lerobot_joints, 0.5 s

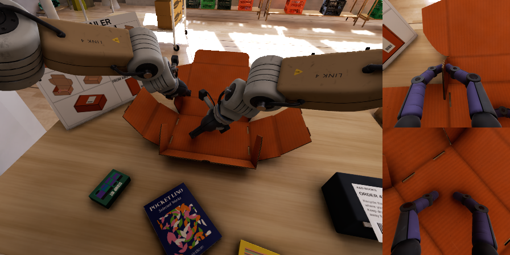R joints 109 -5 -124 71 -33 7 -141, 535 47 18, 36 40 -84, 74 -68 0, 29, tips 0 -24 146, 0 22 146. L joints 110 8 -121 73 -46 -17 -116, 653 138 74, 72 -3 -69, -5 -100 0, 0, tips 0 4 145, 0 -9 146. Torso joints 413. Base. Head 9 44. Camera 112 13 446, 71 11 -70, 15 -99 0
{"right_j1.pos": 108.8, "right_j2.pos": -5.1, "right_j3.pos": -124.0, "right_j4.pos": 71.5, "right_j5.pos": -32.6, "right_j6.pos": 6.5, "right_j7.pos": -140.7, "right_grip.pos": 23, "right_thumb_x.pos": 0.0, "right_thumb_y.pos": -24.1, "right_thumb_z.pos": 145.7, "right_index_x.pos": 0.0, "right_index_y.pos": 21.5, "right_index_z.pos": 146.1, "left_j1.pos": 109.9, "left_j2.pos": 8.1, "left_j3.pos": -121.3, "left_j4.pos": 72.7, "left_j5.pos": -46.3, "left_j6.pos": -17.4, "left_j7.pos": -116.4, "left_grip.pos": 0, "left_thumb_x.pos": 0.0, "left_thumb_y.pos": 4.2, "left_thumb_z.pos": 145.1, "left_index_x.pos": 0.0, "left_index_y.pos": -8.7, "left_index_z.pos": 145.9, "t1.pos": 412.6, "forward.pos": 0.0, "left.pos": 0.0, "turn_left.pos": 0.0, "pan.pos": 8.7, "tilt.pos": 43.8}

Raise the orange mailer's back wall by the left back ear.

{"right_j1.pos": 107.9, "right_j2.pos": -5.7, "right_j3.pos": -124.5, "right_j4.pos": 70.5, "right_j5.pos": -32.8, "right_j6.pos": 6.8, "right_j7.pos": -140.9, "right_grip.pos": 37, "right_thumb_x.pos": 0.0, "right_thumb_y.pos": -29.9, "right_thumb_z.pos": 147.0, "right_index_x.pos": 0.0, "right_index_y.pos": 34.5, "right_index_z.pos": 149.1, "left_j1.pos": 113.0, "left_j2.pos": 12.8, "left_j3.pos": -118.8, "left_j4.pos": 93.4, "left_j5.pos": -54.1, "left_j6.pos": -26.8, "left_j7.pos": -103.8, "left_grip.pos": 0, "left_thumb_x.pos": 0.0, "left_thumb_y.pos": -20.5, "left_thumb_z.pos": 128.9, "left_index_x.pos": 0.0, "left_index_y.pos": 26.6, "left_index_z.pos": 121.3, "t1.pos": 412.1, "forward.pos": 0.0, "left.pos": 0.0, "turn_left.pos": 0.0, "pan.pos": 8.6, "tilt.pos": 43.8}
